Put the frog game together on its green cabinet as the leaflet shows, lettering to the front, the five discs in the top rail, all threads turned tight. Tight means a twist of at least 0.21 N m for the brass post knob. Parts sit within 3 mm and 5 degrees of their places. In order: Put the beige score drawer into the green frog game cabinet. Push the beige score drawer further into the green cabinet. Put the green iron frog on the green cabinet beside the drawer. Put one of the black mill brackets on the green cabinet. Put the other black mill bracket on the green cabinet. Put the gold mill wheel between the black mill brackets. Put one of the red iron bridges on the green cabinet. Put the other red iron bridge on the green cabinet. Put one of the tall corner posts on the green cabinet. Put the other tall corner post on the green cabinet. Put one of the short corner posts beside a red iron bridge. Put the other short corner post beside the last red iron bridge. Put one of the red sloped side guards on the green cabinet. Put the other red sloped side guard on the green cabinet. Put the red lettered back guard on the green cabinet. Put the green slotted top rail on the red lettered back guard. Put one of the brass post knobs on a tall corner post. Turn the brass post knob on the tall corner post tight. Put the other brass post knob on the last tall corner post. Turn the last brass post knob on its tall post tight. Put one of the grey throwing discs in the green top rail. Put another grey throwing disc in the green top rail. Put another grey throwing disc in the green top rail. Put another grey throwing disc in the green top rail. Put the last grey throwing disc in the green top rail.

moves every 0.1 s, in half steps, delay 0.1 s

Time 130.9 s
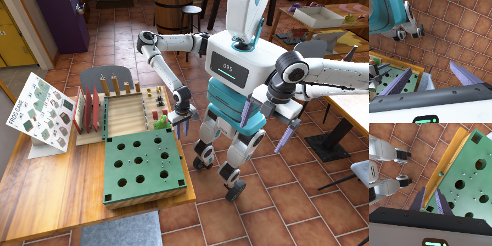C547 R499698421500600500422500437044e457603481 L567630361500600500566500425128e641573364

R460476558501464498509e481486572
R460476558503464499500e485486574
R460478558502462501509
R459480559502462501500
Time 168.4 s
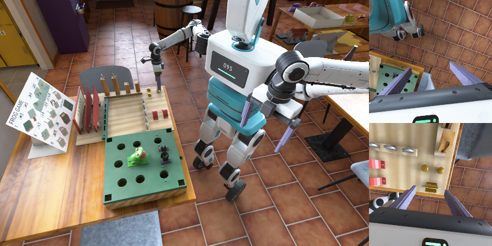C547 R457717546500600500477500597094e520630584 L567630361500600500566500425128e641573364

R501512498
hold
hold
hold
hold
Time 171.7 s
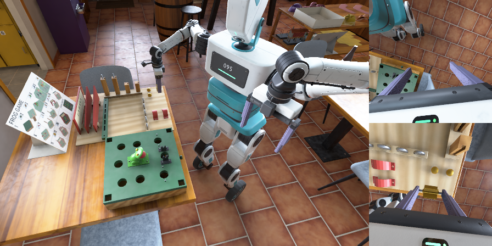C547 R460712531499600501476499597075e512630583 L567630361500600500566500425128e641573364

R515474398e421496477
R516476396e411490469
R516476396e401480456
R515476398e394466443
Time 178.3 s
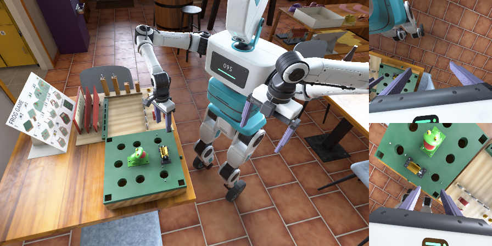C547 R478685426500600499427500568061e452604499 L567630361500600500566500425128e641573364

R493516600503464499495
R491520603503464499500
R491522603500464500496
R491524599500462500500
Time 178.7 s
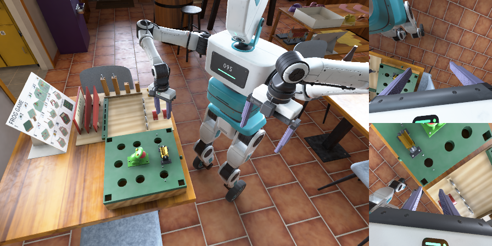C547 R476689449500600500411500545052e453609523 L567630361500600500566500425128e641573364

R492528594503462499497
R493532588503464499500e530520591
R494536582502464501500
R492540574502462501500
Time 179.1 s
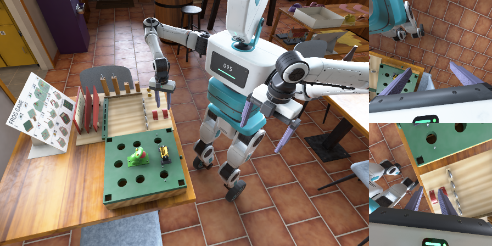C547 R474695469500600499402500518049e460614544 L567630361500600500566500425128e641573364

R493546568502462501500
R495554560500464500500
R495558553500466500500
R495558541500472500500
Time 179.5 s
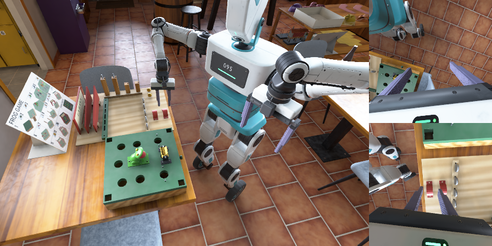C547 R473707484500600499401500489049e469620558 L567630361500600500566500425128e641573364

R496554530502478501500
R497542517502488501500
R500526504
R500512500
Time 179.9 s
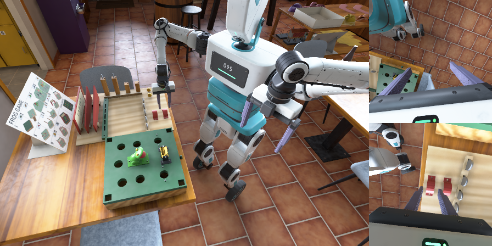C547 R473717490500600500403500476049e470621559 L567630361500600500566500425128e641573364

hold
R500500500
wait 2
R501510498
R501522498
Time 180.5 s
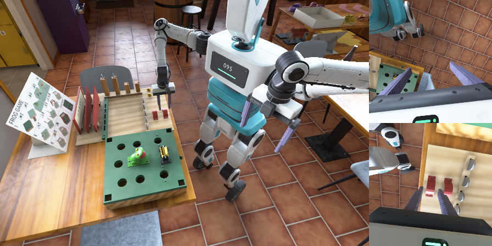C547 R473718489500600500403500476049e469622558 L567630361500600500566500425128e641573364

R500530500
R500532500
R499528502
R500518500
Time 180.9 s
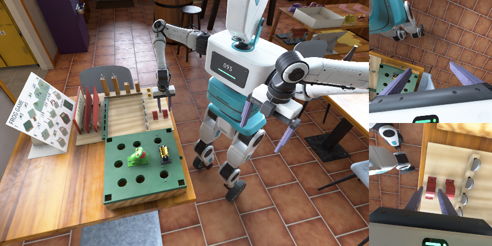C547 R473725489500600500403500476049e467623555 L567630361500600500566500425128e641573364

R500508500
hold
hold
R500500500500500500460
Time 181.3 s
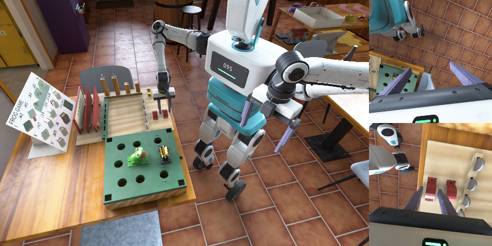C547 R473727490500600500403500476049e466623555 L567630361500600500566500425128e641573364

R500500500500500500460
R500500500500500500460
hold
R500500500500500500460
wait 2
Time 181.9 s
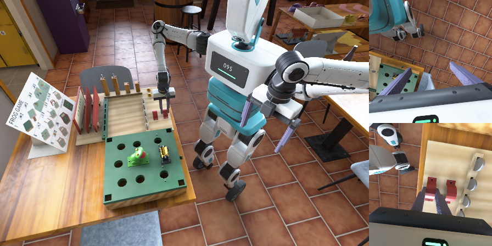C547 R473727490500600500403500476030e466623555 L567630361500600500566500425128e641573364

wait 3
R501486498
R500468496
R501448478
R504432456
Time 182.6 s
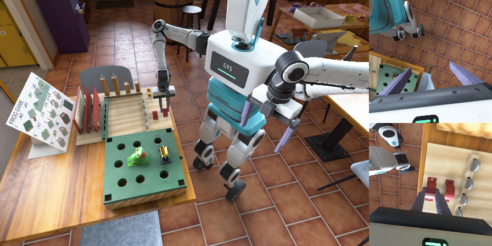C547 R473720487500600500403500476030e467622556 L567630361500600500566500425128e641573364

R506432434
R507442416
R507452407
R508456403
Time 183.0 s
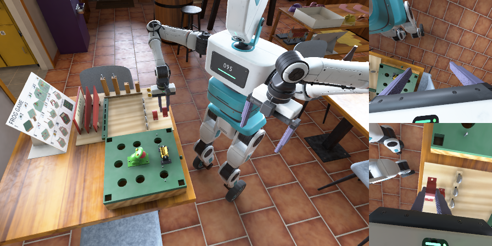C547 R474707470500600501403500476030e457619540 L567630361500600500566500425128e641573364

R507460400e464472398
R507462400
R507464400
R509464401
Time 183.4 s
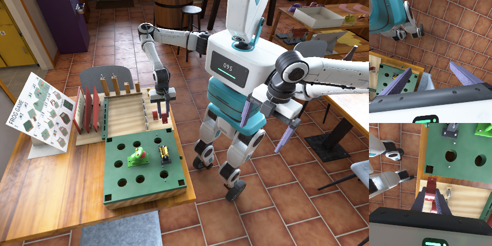C547 R476698448500600501403500476030e451613516 L567630361500600500566500425128e641573364

R507466400
R507468400
R508470398
R506472397e520488405
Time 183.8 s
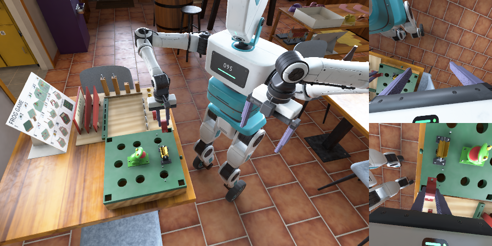C547 R478691425500600501403500476030e452611494 L567630361500600500566500425128e641573364

R507478396e526490407
R507484396e533496408
R507490396e539502409
R508496394e545506415
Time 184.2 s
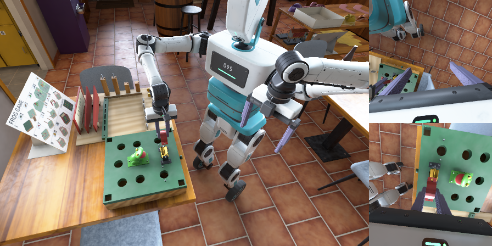C547 R479687402500600501403501476030e459610473 L567630361500600500566500425128e641573364

R507504396
R507512396
R504528401
R504544412
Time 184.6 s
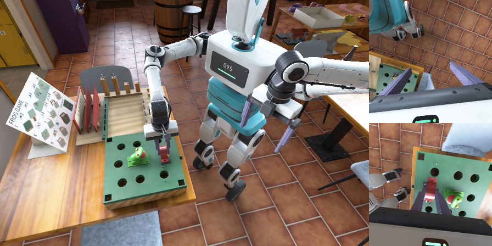C547 R481690379501600501403501476030e474615452 L567630361500600500566500425128e641573364

R502556441
R499560469
R495546488
R496526495
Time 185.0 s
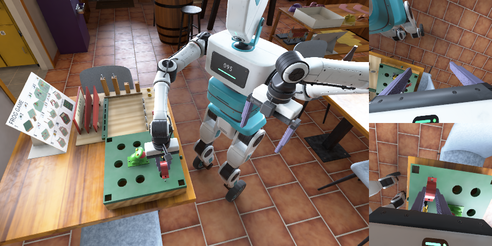C547 R482701370500600500403500476030e484623444 L567630361500600500566500425128e641573364

R498512499
R499506502
hold
hold
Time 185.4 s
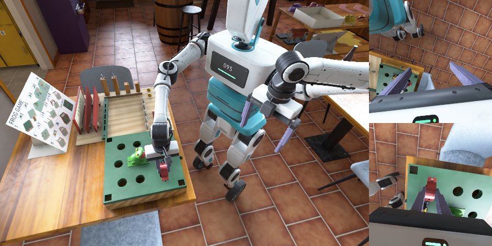C547 R481703370500600500403500476030e484624444 L567630361500600500566500425128e641573364

R500500500
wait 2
R500504500
R500510500
R500510500
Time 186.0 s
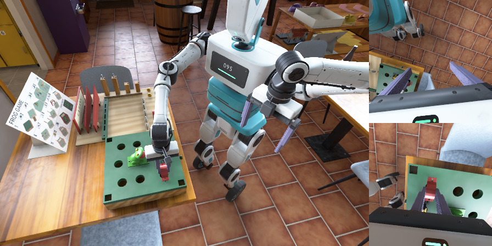C547 R481704370500600500403500476030e484624444 L567630361500600500566500425128e641573364

R500508500
R502508501
R502508501
R500510500
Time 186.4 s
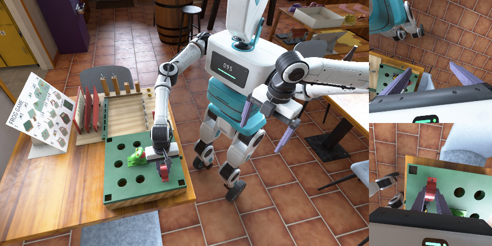C547 R481706370500600500403500476030e484625444 L567630361500600500566500425128e641573364

R500514500
R500512500
R500510500
R500506500
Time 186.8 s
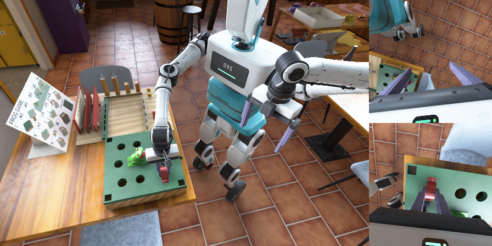C547 R481709370500600500403500476030e485627444 L567630361500600500566500425128e641573364

hold
hold
R500506500500500500514
hold
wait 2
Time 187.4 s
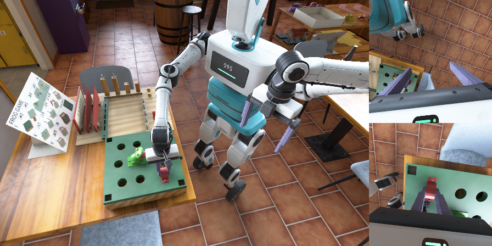C547 R481709370500600500403500476030e485627444 L567630361500600500566500425128e641573364

hold
hold
hold
hold
R500486500
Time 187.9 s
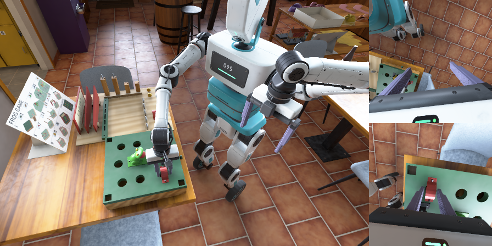C547 R482709370500600500403500476044e485627444 L567630361500600500566500425128e641573364

R499468502
R496448511
R495434525
R488438553
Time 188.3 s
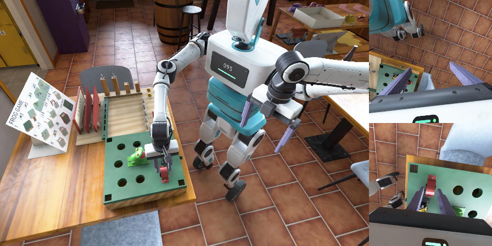C547 R481699373499600500403499476044e480621447 L567630361500600500566500425128e641573364

R483452581
R481470597
R480482602
R479492604
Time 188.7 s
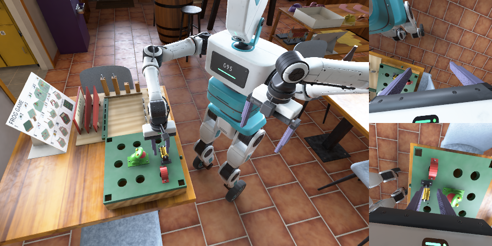C547 R477691393499600499403499476044e463613466 L567630361500600500566500425128e641573364

R477500604503498499503
R477508604
R477510604e468494590
R478514603e473498598
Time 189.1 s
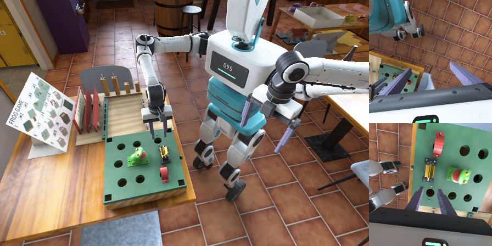C547 R472691415499600499403499475047e454611487 L567630361500600500566500425128e641573364

R478516603e481502597
R478518603e488504597
R477520600501502498500
R477520600
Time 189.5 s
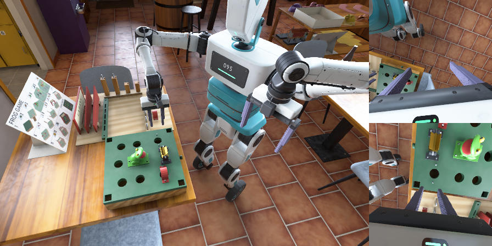C547 R467695438500600499403499476047e451612510 L567630361500600500566500425128e641573364

R477520600
R479522601
R479524601
R478526598
